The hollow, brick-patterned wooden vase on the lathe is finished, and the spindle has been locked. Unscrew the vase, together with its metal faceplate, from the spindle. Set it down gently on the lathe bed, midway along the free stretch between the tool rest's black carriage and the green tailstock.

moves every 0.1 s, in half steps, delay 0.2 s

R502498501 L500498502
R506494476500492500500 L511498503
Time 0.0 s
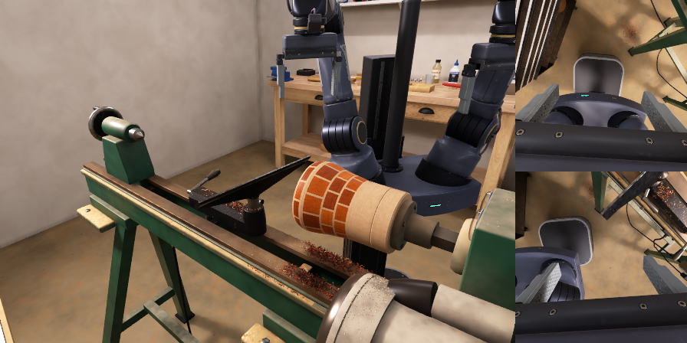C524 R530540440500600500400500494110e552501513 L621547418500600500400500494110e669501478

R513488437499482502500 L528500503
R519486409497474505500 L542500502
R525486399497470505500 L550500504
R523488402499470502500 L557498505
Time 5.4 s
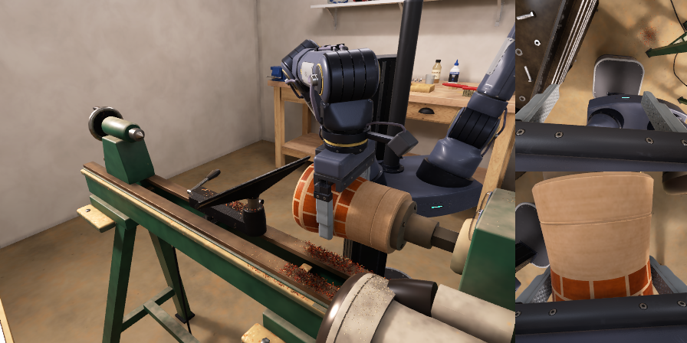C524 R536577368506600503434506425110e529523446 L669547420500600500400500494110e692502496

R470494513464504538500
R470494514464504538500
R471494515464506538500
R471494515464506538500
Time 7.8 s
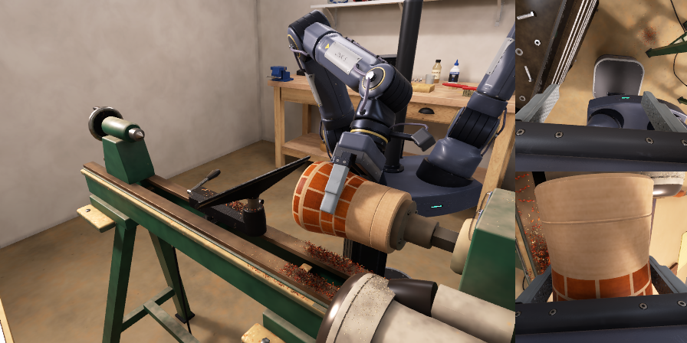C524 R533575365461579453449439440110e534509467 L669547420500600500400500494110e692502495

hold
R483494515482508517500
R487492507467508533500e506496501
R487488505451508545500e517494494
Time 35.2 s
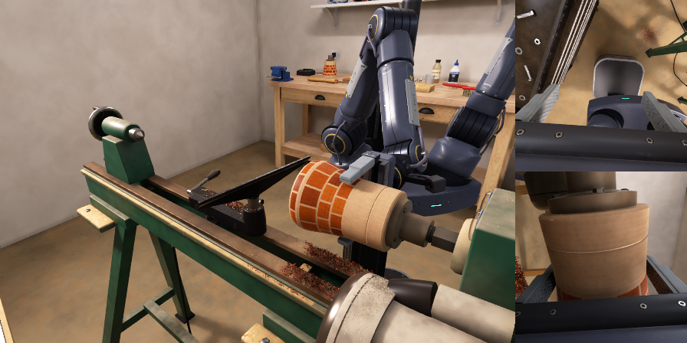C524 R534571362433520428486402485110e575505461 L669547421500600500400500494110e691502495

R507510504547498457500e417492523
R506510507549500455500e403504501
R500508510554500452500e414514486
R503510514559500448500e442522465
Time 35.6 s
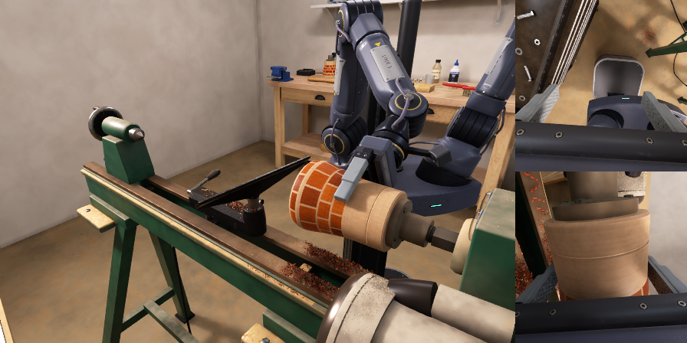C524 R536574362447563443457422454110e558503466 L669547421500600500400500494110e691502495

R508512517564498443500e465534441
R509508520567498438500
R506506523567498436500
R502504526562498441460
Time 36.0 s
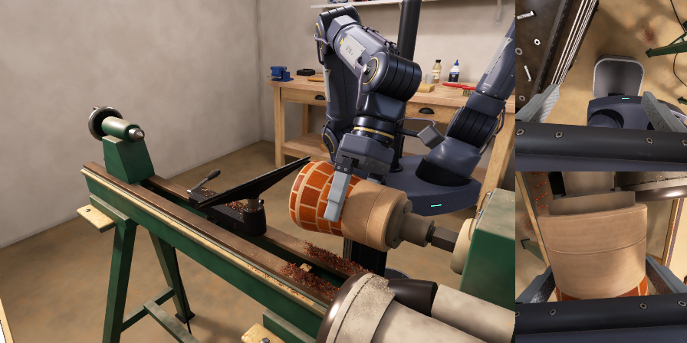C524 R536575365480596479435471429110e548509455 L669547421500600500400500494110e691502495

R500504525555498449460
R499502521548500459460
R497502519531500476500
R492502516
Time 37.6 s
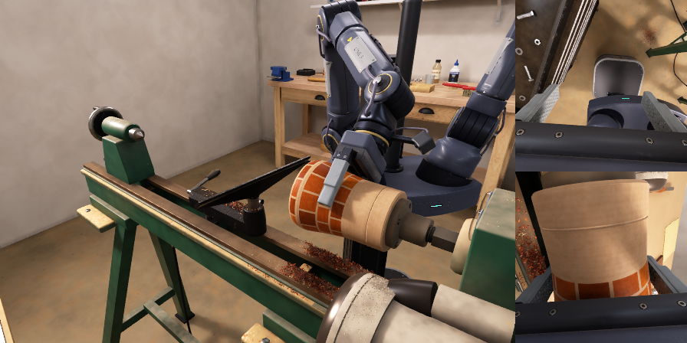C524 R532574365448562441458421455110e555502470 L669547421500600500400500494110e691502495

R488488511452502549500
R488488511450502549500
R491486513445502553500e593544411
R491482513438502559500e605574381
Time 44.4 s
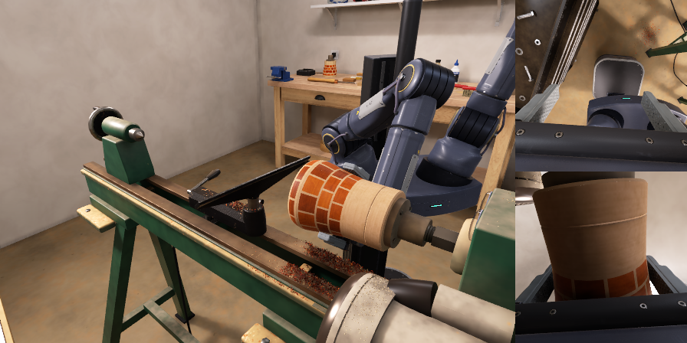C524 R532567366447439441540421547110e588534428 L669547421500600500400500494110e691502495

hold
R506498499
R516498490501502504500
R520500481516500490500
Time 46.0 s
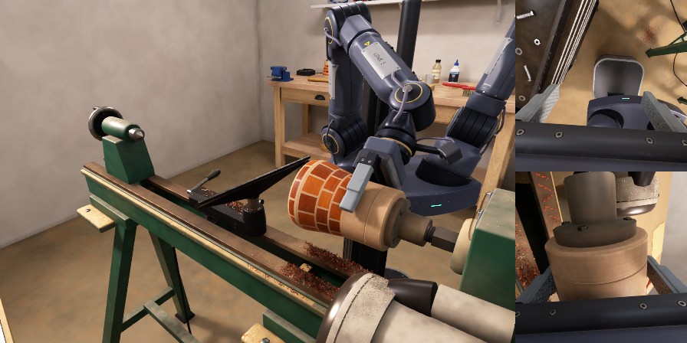C524 R538575359455574450450433446110e552506461 L669547421500600500400500494110e691502495

R516512517569498438500
R515510517562496441500
R515508517559498446460
R513504517553500454460
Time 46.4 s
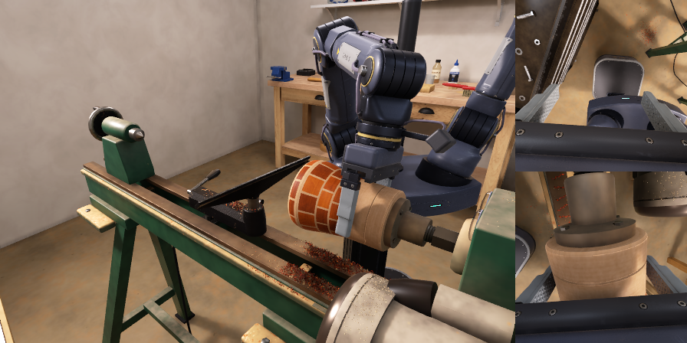C524 R541576362494600492433490426110e546517445 L669547421500600500400500494110e691502495

R511504518544500462460
R506504515526500479500e503564446
R502504510509500494460e510520481
R498504507491502513490e511462526
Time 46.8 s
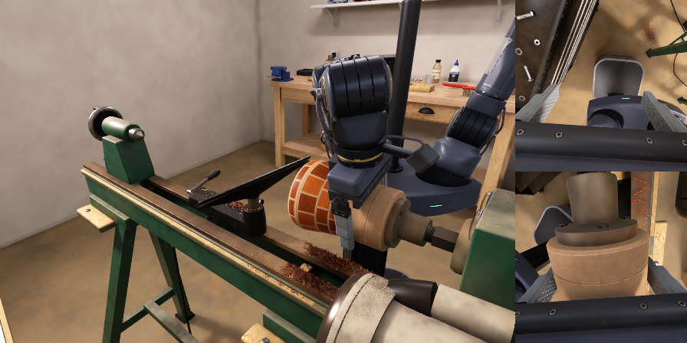C524 R543576364521596520437529428099e544534428 L669547420500600500400500494110e691502495

R494506501472502530490
R489504499457502544490
R486500495449502552500
R482494494442502558500
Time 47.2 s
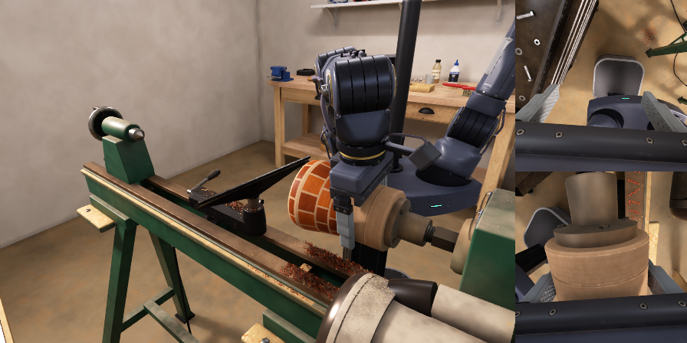C524 R542578363506600503434507426099e546521439 L669547421500600500400500494110e691502495

R480490495435502563500
R482486494433502564500
R485484498435502561500
R487484499442502556500
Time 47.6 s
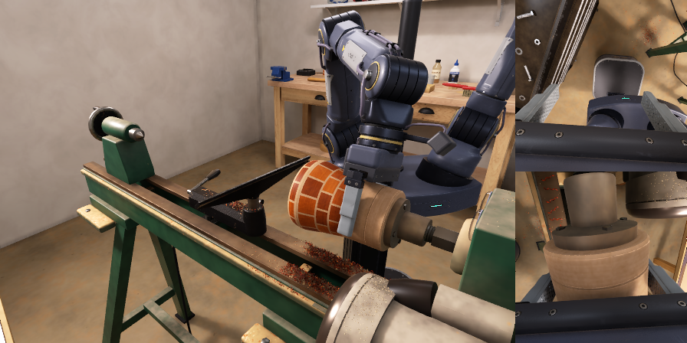C524 R540577360472590467439457433099e550510454 L669547421500600500400500494110e691502495

R488484501445502553500
R488486503448502550500
R489484505447500552500
R489482505444502557500
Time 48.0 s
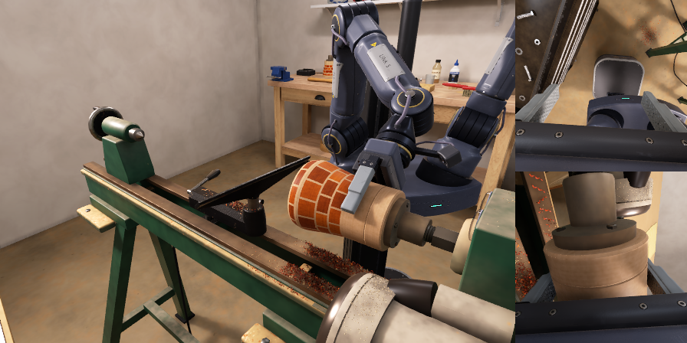C524 R538574358444555438462416460099e560504463 L669547421500600500400500494110e691502495

R495478503441500560500e606546430
R504472501439500560500e611572409
R505470505435500563500e602598395
R502474510442498556500e573604402
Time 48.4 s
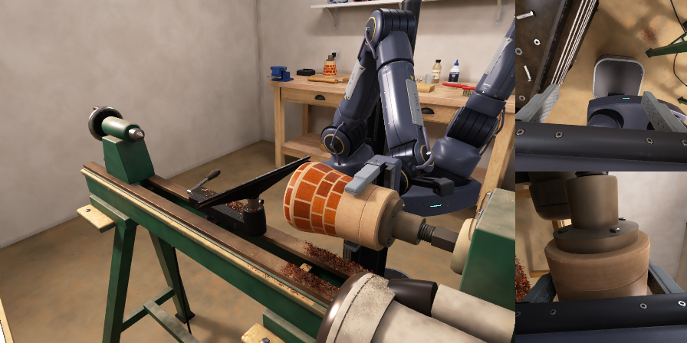C524 R536570358432493427503400506098e584513449 L669547421500600500400500494110e691502495

R498480515455498544500
R495484514474500527500
R498488507
hold
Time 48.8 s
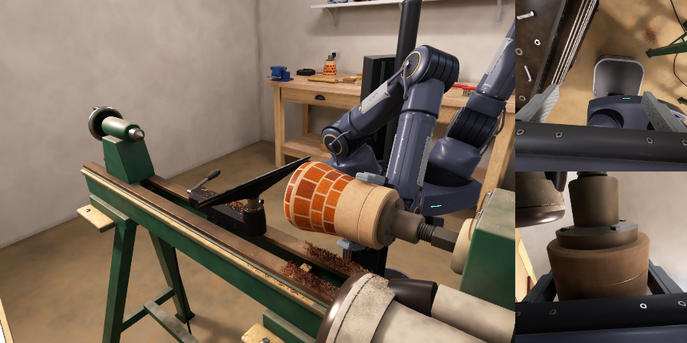C524 R536568360442450436533413538098e594531433 L669547421500600500400500494110e691502495

hold
hold
hold
hold
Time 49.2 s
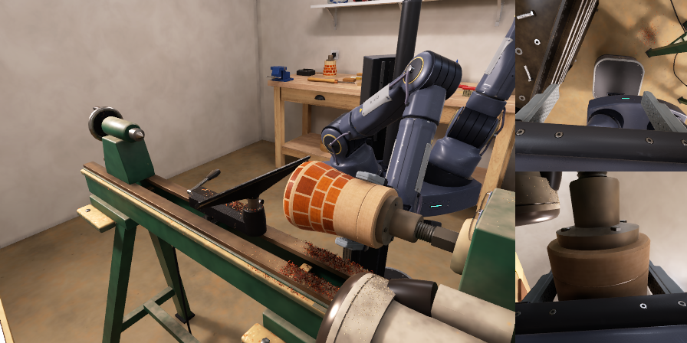C524 R536567360442449436534414538098e594531433 L669547421500600500400500494110e691502495

hold
hold
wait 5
E492501
E469504
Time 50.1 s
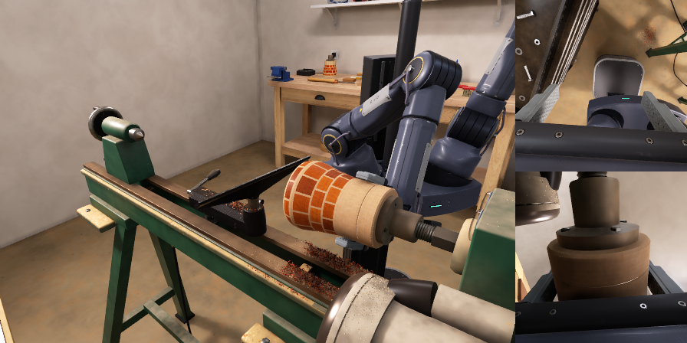C524 R536567360442449436534414538098e594531433 L669547421500600500400500494110e691502495

E435508
E403512
E382515
E380515
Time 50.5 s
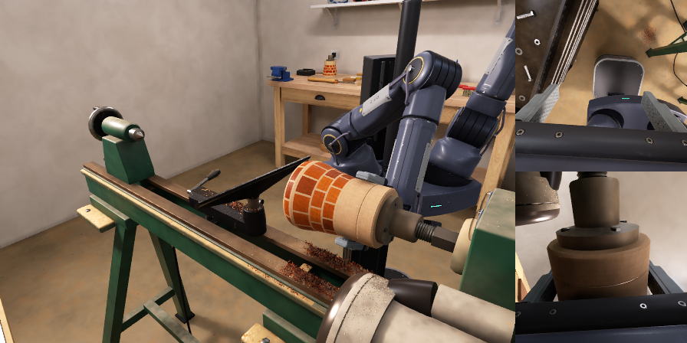C524 R536567360442449436534414538098e594531433 L669547421500600500400500494110e691502495

E394513
E426509
hold
hold
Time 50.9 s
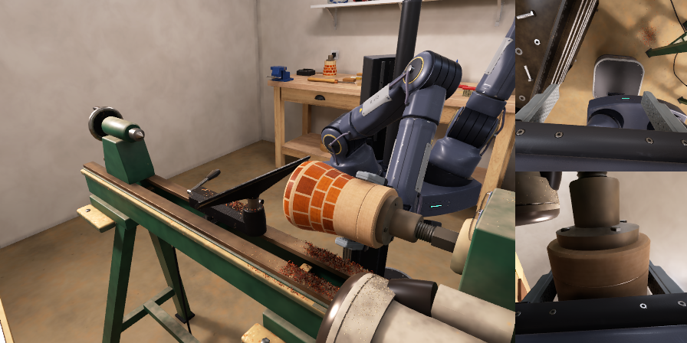C524 R536567360442449436534414538098e594531433 L669547421500600500400500494110e691502495

hold
hold
hold
hold
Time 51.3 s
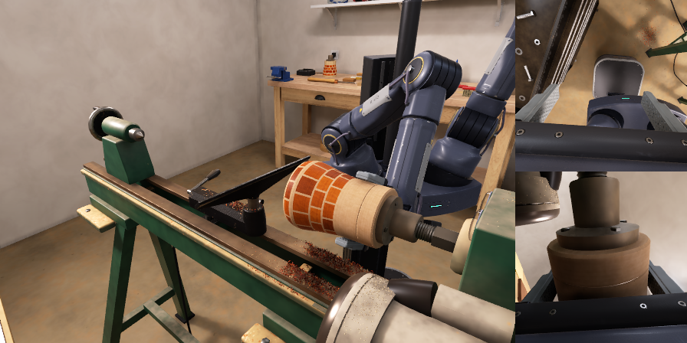C524 R536567360442449436534414538098e594531433 L669547421500600500400500494110e691502495

R497492505
R483492518
R471488529
R470488526506500495500
R477488516512500489500
R486486510516502487500
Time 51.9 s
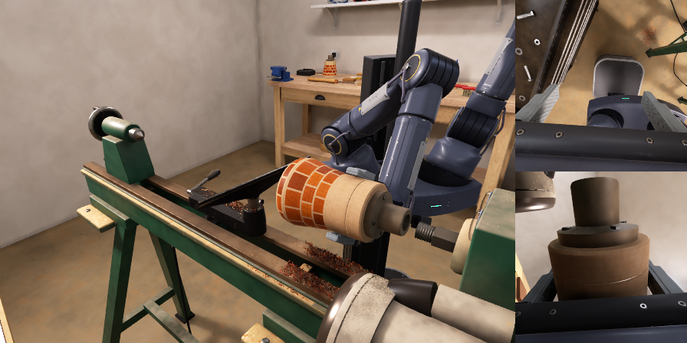C524 R532566363442450436533414538098e593530433 L669547421500600500400500494110e691502495

R491486506519502486500
R493484503520500485500
R493482503521500483500
R493478503522502481500
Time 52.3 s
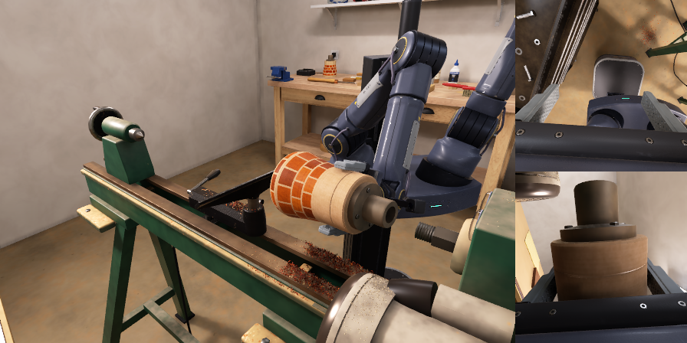C524 R529565365437464431524407527098e589521440 L669547421500600500400500494110e691502495

R495478504524502480500
R495478504524500480500
R495480507526500479500
R495478507526502479500
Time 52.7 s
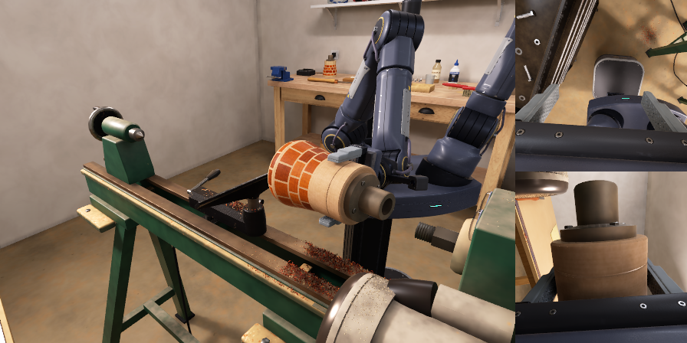C524 R528562365432486428509401511098e582510453 L669547421500600500400500494110e691502495

R494480508526502479500
R490478510529504479500
R490478515531504480500
R491476516531504480500
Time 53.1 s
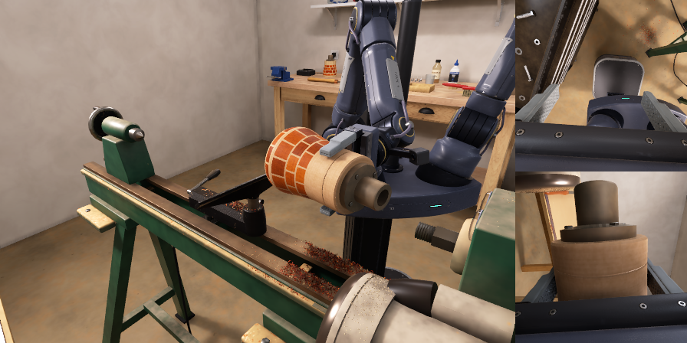C524 R526559366431511429493401491098e572503467 L669547421500600500400500494110e691502495

R491476516529504479500
R491476516529504479500
R490476518531504480500
R488478521530506481500
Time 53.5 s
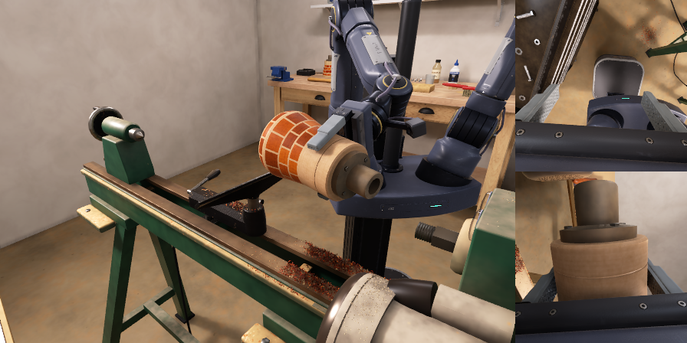C524 R524555369433538436476407471098e561500477 L669547421500600500400500494110e691502495

R487480523531506480500
R486482524531504480500
R485484526531504480500
R482486529531504480500
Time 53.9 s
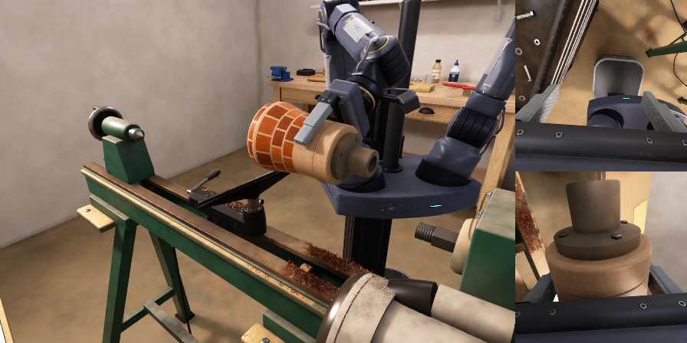C524 R521552373440563452459423451098e554500479 L669547421500600500400500494110e691502495

R480488530530504481500
R474490535531502480500
R468490539531502480500
R465490544531502480500
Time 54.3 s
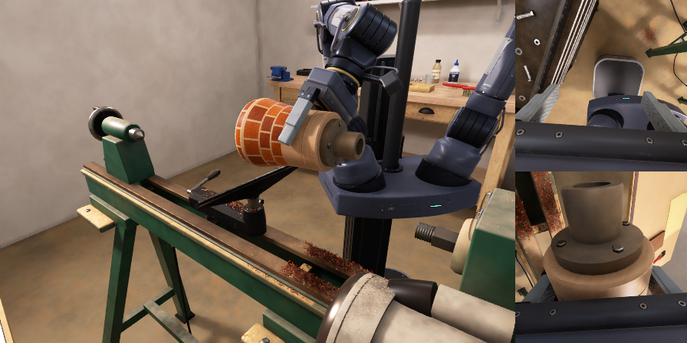C524 R516551379451581469446443438098e552501476 L669547421500600500400500494110e691502495

R460490548532502481500
R455492552531502483500
R451490554530504481500
R450490555531504480500
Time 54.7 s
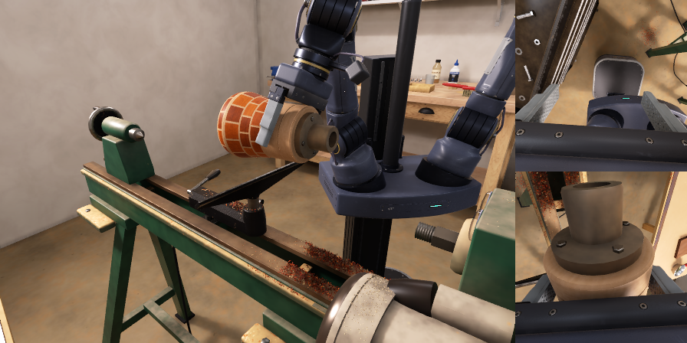C524 R508551389464593489439468428098e550503470 L669547421500600500400500494110e691502495

R448490559531504480500
R444492561527502485500
R435492567522502489500
R427494571513502495500
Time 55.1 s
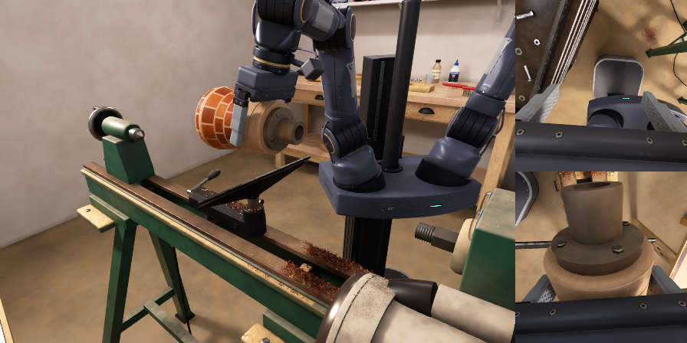C524 R496550400479597510434493425097e546507462 L668547421500600500400500494110e691502495

R422496575
R420498578
R421500580
R424502576
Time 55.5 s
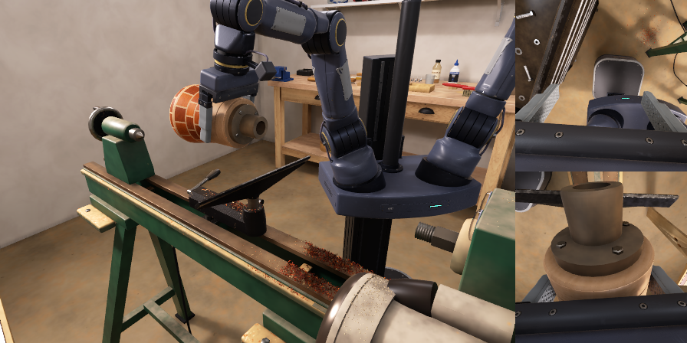C524 R482551413482597515434500425098e542508463 L668547421500600500400500494110e691502495

R422504575
R422506575
R423510573
R428528570500500500500
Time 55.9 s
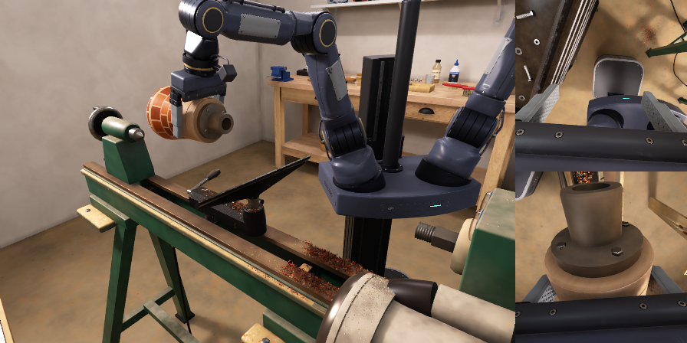C524 R463554430482597515434500425097e535508468 L668547421500600500400500494110e691502495

R437536561498500499500e475514487
R448544552
R455548544499502502500
R462554542500502500500
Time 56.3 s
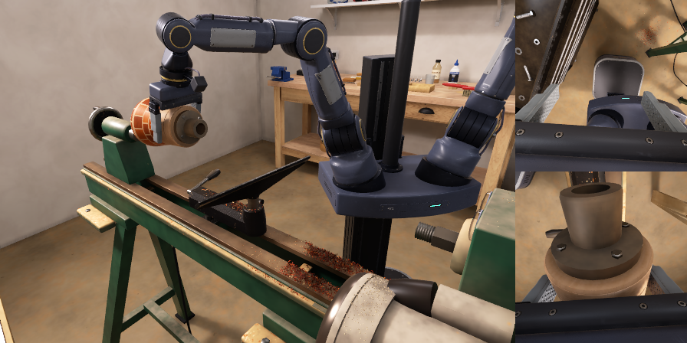C524 R450562442484598514434500425097e531510468 L668547421500600500400500494110e691502495

R465550537
R479534524
R494504508501500503490
hold
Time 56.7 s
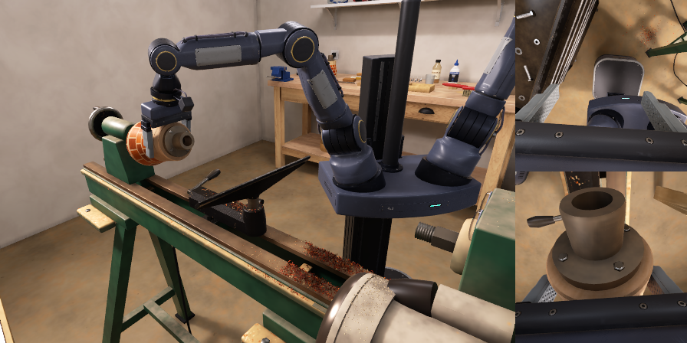C524 R441575450485598513433500426097e525514466 L668547421500600500400500494110e691502495

hold
hold
R502492501
hold
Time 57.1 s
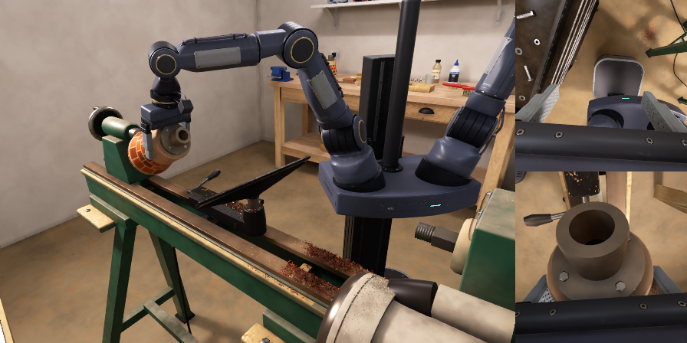C524 R441574450484598513433500426097e525514466 L669547421500600500400500494110e691501495

hold
hold
R506502499509498508500
R509514497515498517500
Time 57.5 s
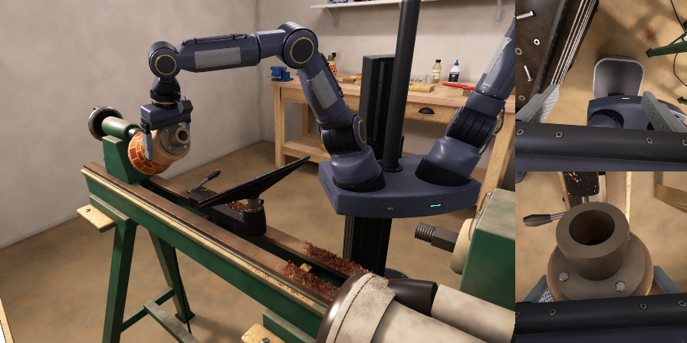C524 R441574450484598513433500426097e525514466 L668547421500600500400500494110e691501495

R509524497520498521500
R506526502520498521500
R502530504520498521500
R498530506520500521500
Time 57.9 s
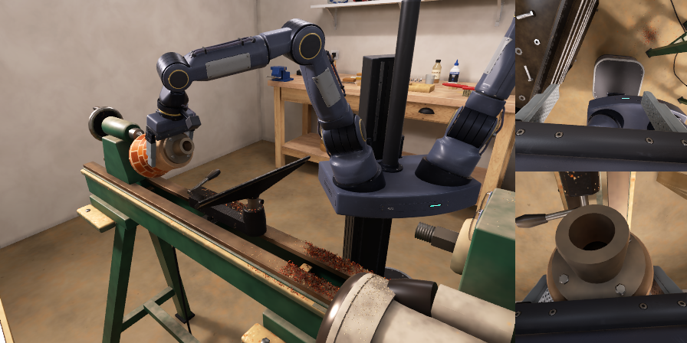C524 R442579449474594523434500425097e529512465 L668547421500600500400500494110e691501495

R497530508520500521500
R497528508516500518500
R498514506509500511500
hold
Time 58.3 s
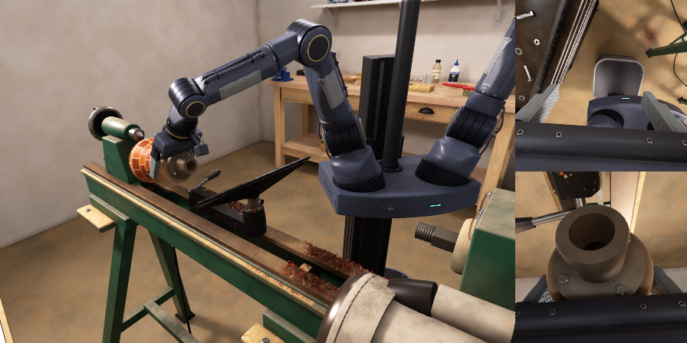C524 R441589450460584536434501425096e533513459 L668547421500600500400500494110e691501495

hold
R503492502501500503500
hold
hold
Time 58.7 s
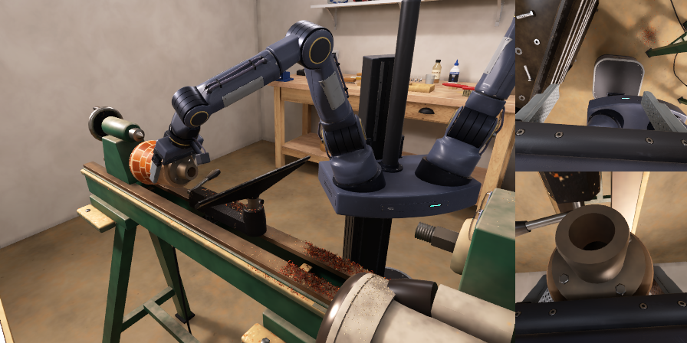C524 R441590450459583536434500425096e533513458 L668547421500600500400500494110e691501495

hold
hold
hold
R493506510505500506500
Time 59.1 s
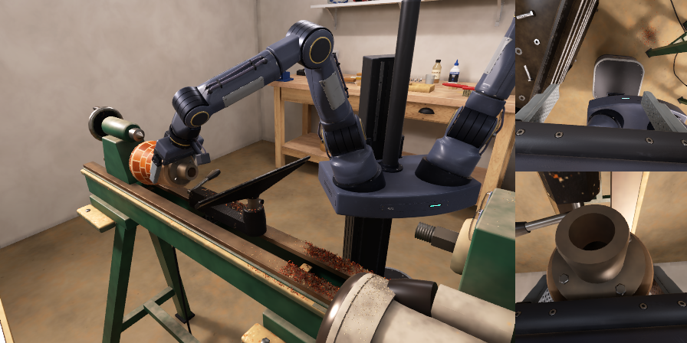C524 R441590450459583536434500425096e533513458 L668547421500600500400500494110e691501495

R484518520510502510500
R475520529510502510500e491524470
R471508529506500509500e490520479
R472502530506500509500e489516485
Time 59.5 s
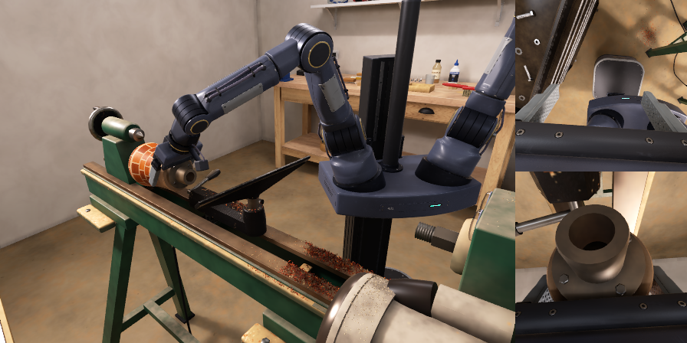C524 R438594453456581540434501425096e532515456 L668547421500600500400500494110e691501495

R475500526506500509500
R481502521508500510500
R488502514509500508500
R497502508507500507500
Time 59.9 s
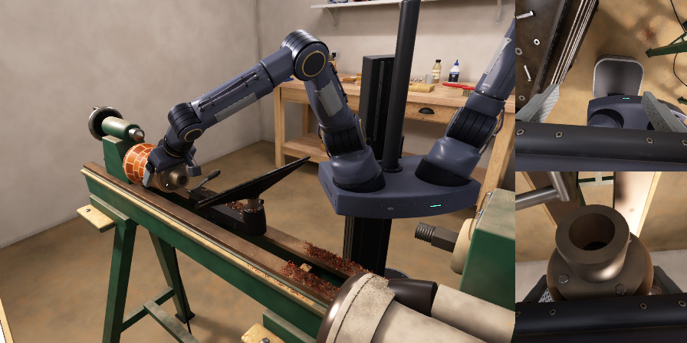C524 R431597459452576543434500425096e529519452 L668547421500600500400500494110e691502495

R499502504506500509500
R503502502506500509500
R503502502507500507500
R503502502507500507500
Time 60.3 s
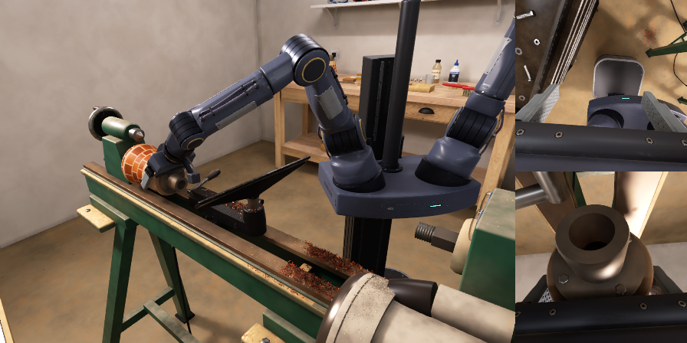C524 R430599460448572546434500425096e529522448 L668547421500600500400500494110e691502495

R503502502507500507500
R503500502
hold
hold
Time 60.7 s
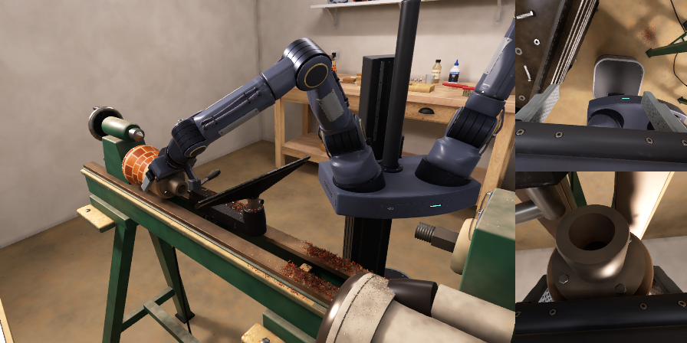C524 R430600459446569549433500426096e530524445 L668547421500600500400500494110e691502495

hold
hold
R502500504502498501514
R502498504
hold
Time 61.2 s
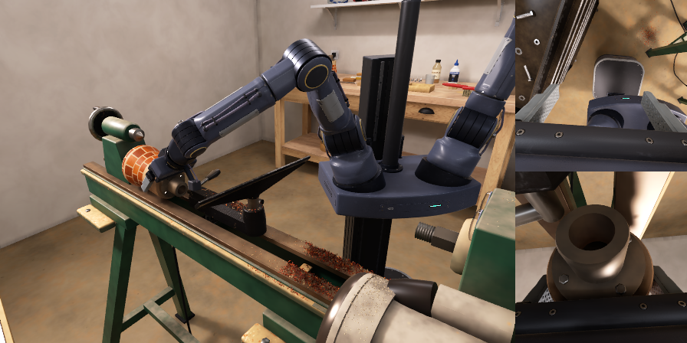C524 R430600459446569548433500426096e530524445 L668547421500600500400500494110e691502495

R503496499
R509490494
R515480489
R527466482
